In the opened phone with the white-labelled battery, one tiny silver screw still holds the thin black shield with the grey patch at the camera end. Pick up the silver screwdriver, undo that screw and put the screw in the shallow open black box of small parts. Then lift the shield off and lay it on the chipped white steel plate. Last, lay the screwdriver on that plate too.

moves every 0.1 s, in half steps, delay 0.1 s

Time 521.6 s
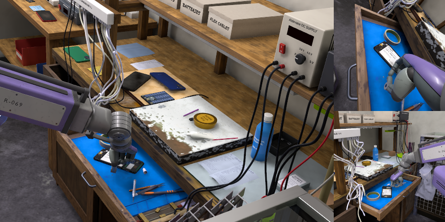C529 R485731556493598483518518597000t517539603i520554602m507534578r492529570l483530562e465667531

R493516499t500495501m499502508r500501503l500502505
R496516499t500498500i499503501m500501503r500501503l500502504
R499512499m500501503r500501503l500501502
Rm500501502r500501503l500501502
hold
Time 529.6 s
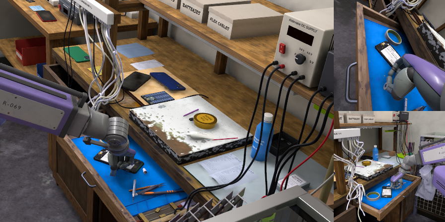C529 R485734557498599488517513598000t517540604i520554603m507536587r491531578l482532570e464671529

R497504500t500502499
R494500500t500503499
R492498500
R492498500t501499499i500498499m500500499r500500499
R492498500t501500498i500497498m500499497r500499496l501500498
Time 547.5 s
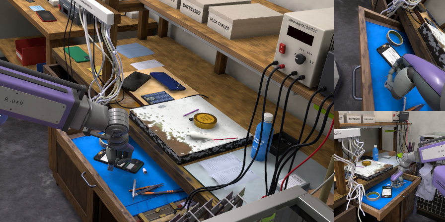C529 R483729556493598480517521596000t518544603i519559604m507536587r491532578l482533570e463665532

R501498499
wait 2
R499498499
Rt500496501i500499500l501500501
Rt499500500i500496499
hold
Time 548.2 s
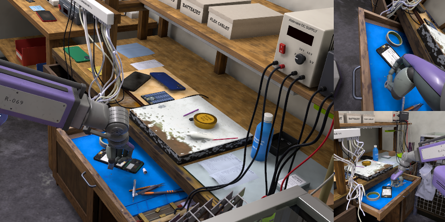C529 R483729556493598480517521596000t518543604i519558604m507536587r491532578l482533570e463665532

Ri501496499l500500501
Rt500498499i500499499m500500499
Rt500499499i500498499m500499497r501499496l501499498
Rt501500499m500498496l501499496
Rt501502498i501497498m500498496r500499496l502499496
Rt501506498m500499497l501500498
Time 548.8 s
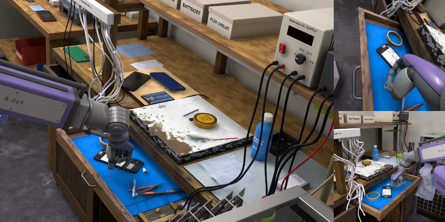C529 R483729556493598480517521596000t517542603i519555603m507535584r492531576l482531567e463665532

hold
Ri500498499
Rt501506498
hold
hold
Rt501506497
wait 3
Rt500493501i500502501m500501503r500501503l500500502
Rt500492501i500503501
Rt500493500l500501502
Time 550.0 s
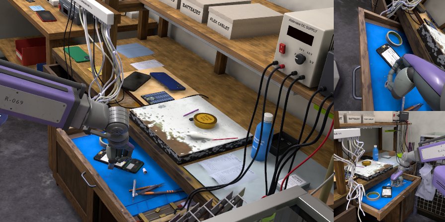C529 R483729556493598480517521596000t518543604i519556603m507535583r491531576l483531567e463665532

Rm500501503l500501504
hold
hold
Ri500499500
hold
hold
Rt500501500
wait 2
Ri501499500
Ri501497498
hold
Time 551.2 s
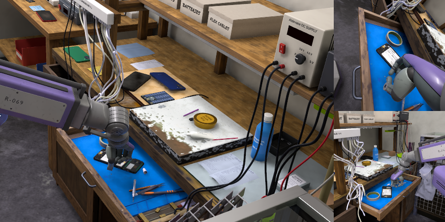C529 R483729556493598480517521596000t518538604i520557604m507536587r491532579l482532570e463665532

Ri501497498
Ri501497498
hold
Ri500497498
hold
Ri500498498
Ri500498498
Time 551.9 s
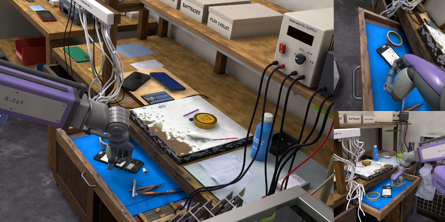C529 R483729556493598480517521596000t518538604i521551600m507536587r491532579l482532570e463665532

Ri500498498
Ri500498498
Ri500498498
Rt500499500i498508505
Ri498509506
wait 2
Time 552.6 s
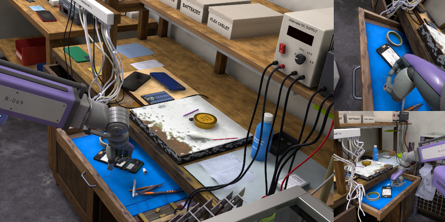C529 R483729556493598480517521596000t518538604i519556602m507536587r491532579l482532570e463665532

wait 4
Rt500503500i501497499
Rt500505500i501495499
hold
Ri500496499
hold
hold
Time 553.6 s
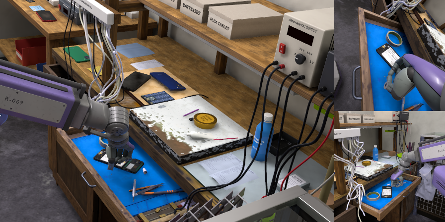C529 R483729556493598480517521596000t517542604i520554603m507536587r491532579l482532570e463665532

Rt500502500
hold
Rt500499499i500498499l500501500
Rt501500498i501497498m500499497r500499496l500500498
Rm500498496l501499497
Rt500501499m500498496r500499496l501499496
Rm500498496r500499496l501499497
Rm500499496r500499496l501500497
Rr500499496
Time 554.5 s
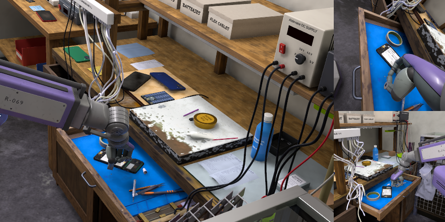C529 R483729556493598480517521596000t518541603i520553602m507534582r491531575l483531566e463665532

Rm500500497r500499496
hold
Rt502514497m500500499
Rt503526492r500500498
Rt503526491
Rt505527485
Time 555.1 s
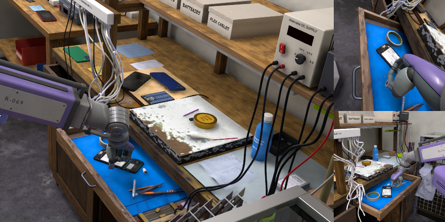C529 R483729556493598480517521596000t517549605i520558605m507534578r492530571l483531563e463665532

Rt508528480
Rt509528478
Rt509528477
Ri501488494
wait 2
Rt505501491i500495496m499499510r500502507l499501508
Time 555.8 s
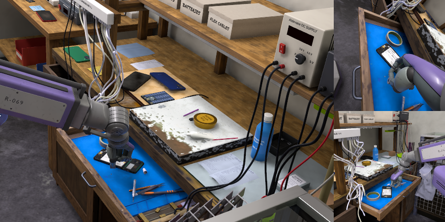C529 R483729556493598480517521596000t515556607i519564607m507537576r492530571l483531563e463665532

Rt501480498i500496496
Rt501480499i501497497r500501504
Rt500485500m500501506r500500501l500501502
Rt500494499
hold
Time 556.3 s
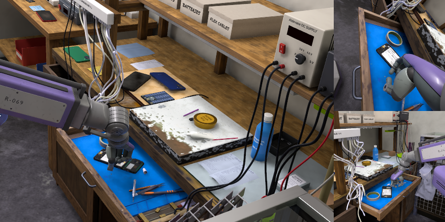C529 R483729556493598480517521596000t517536605i519561604m506536586r492531578l482532570e463665532

Ri499499500
hold
Rt500501500
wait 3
Rt500502500i500498499
Rt501504500i501497499
Ri501497499
Rt500503500i500497499
